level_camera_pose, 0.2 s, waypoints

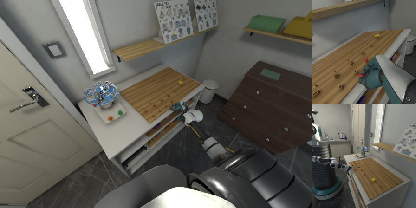R 125 670 564, -77 57 27, 33 0 94, 3, tips 16 34 124, 16 58 126, 7 44 69, -9 41 61, -21 40 55. Base. Head -26 47. Camera 705, 0 74 67, 100 0 0
R531667391423557527533500594003t500500500i500500500m500500500r500500500l500500500 B500500500 E500500

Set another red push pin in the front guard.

R529663393423557527533500594000t500504499i501496499
